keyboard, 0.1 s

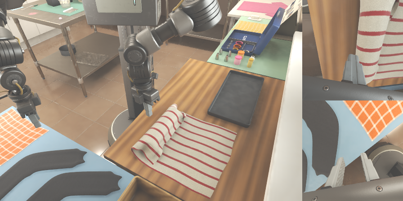R -470 551 535, 0 100 0, -50 0 87, 34. L -32 582 594, 11 99 -10, 71 -15 -68, 0. Base. Camera 1482, -3 65 76, 100 4 0

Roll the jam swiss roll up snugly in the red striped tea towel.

L> d2 f7 w3 q2
